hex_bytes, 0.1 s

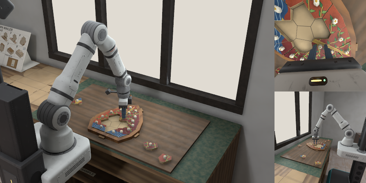R -75 1053 1607, 0 100 0, 3 0 100, 26. Base. Camera 1849, 0 49 87, 100 0 0

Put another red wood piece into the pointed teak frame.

7FF829783800800839C2B800800800
